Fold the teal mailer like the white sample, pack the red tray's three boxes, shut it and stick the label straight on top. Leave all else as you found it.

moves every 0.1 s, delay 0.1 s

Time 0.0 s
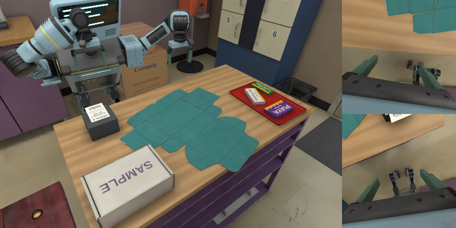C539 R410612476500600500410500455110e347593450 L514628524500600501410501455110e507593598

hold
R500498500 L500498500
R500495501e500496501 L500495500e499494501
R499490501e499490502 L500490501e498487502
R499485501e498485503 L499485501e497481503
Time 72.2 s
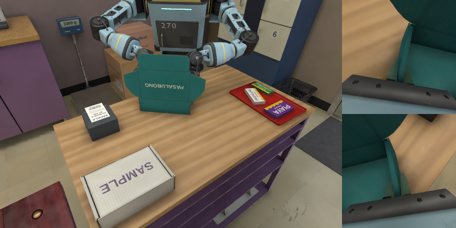C539 R469653467494589454401500514009e410584534 L528652460495588454401500512009e600597516

hold
hold
hold
R500499500 L500499500
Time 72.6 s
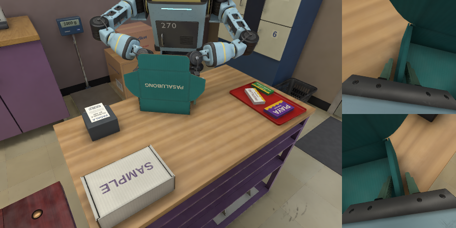C539 R469653467494589454401500514035e410584534 L527652460495588454401500512035e600596516

R500491501 L500489501
R499479502 L501476503
R499465504 L502460506
R498454504e491476501 L504450508500500500531e508477495
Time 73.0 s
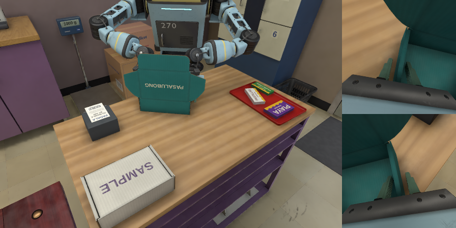C539 R468649468494589454401500514035e409582534 L528647460495588454401500512035e601595516

R498450504499494499500e487472505 L516451510501499500500e517474498
R497450502498488498500e483474509 L532462513503498500500
R497456500497481498500e479480514 L545479515505497500500
R498462498496475497500e477485517 L553494515506496500500
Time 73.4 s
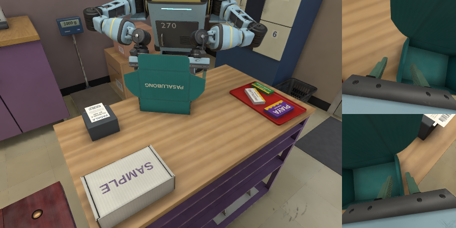C539 R467628469499588452400501505035e403571536 L535628465495589455401500510066e609585516

R497466498496473496500 L557503514506496500500
R497467497495473496500 L558503514506496500500
R497468497495473496500 L558502513506496499500
R497469497495472496500 L558503512507496499500
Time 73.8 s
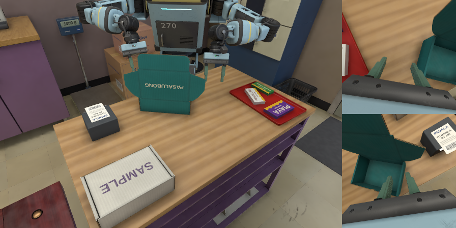C539 R466613468522584451406506467035e394566544 L558626471497593462400499505066e628583527

R497469497495472496500 L558503510507496500500
R497469497496473497500 L558502509507495500500e530487533
R497470497496473497500 L558502509506495499500
R498469497495472497500 L558502509506495499500
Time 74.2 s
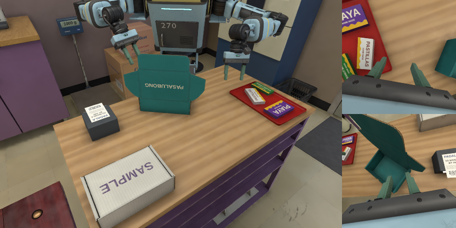C539 R465599467546580460427508432035e390565548 L583627477500596471400499498066e642579541

R498471498495472496500 L557508509507496500500
R498469497495472496500 L554514506506496500500
R499470491496473497500e523492479 L538529501504497500500
R501472484496474497500e533487473 L520542497503498500500
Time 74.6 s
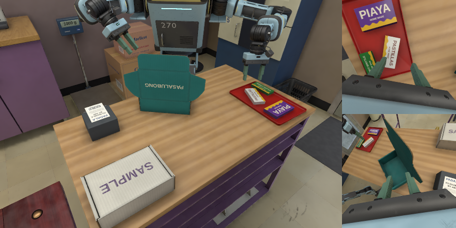C539 R464586466563574478461506408035e394565544 L607630480501598480400500492066e651575554

R504483475497482497500 L508538496
R506497468498491499500 L502524496
R506502468499497500500 L499512497
R505503475 L499506500
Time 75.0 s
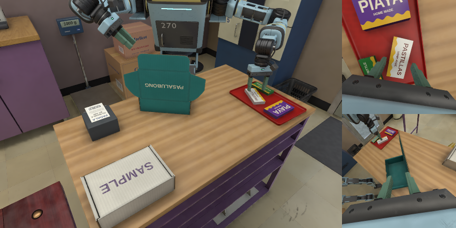C539 R466578456570571494488503401035e410561532 L613645479501599483400500490066e650579554

R502503484
R500502492 L500500500
hold
hold
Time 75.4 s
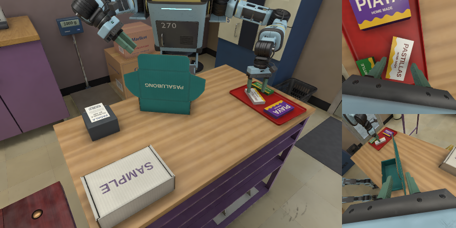C539 R467579449571571494488503401035e421558527 L613646479502599483400500490066e650579554

hold
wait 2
R499500501
hold
hold
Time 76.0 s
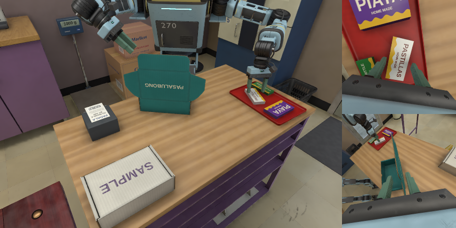C539 R467579449570571493488503401035e421558527 L613646479502599483400500490066e650579554

hold
L501503499
L502507497500499500500
L502511498
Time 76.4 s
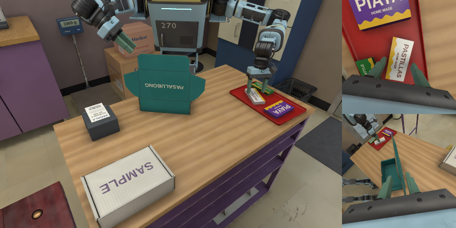C539 R467579449570571493488503401035e421558527 L613647478502599483401500490066e650579554

L501513499
L500510500
hold
hold
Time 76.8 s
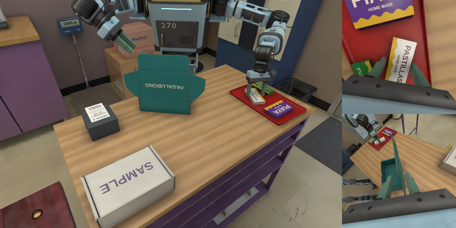C539 R467579449570571493488503401035e421558527 L613652478502599483401500489066e649581553

hold
L500502500
L500505500500500500497
hold
L500502500500500500497
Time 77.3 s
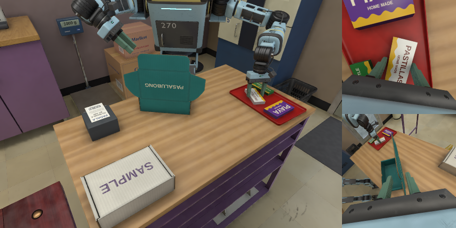C539 R467579449570571493488503401035e421558527 L613653478502599483401500489063e649581553

hold
L500500500500500500497
hold
L500498500500500500497
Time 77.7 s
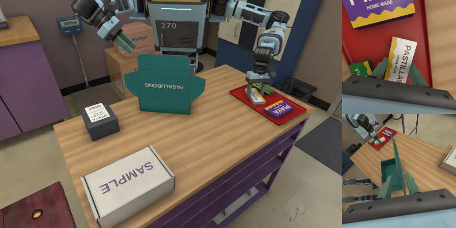C539 R467579449570571493488503401035e421558527 L613653478502599483401500489058e649582553

L500488501
L500474502e504488503
L499458504
L496448504
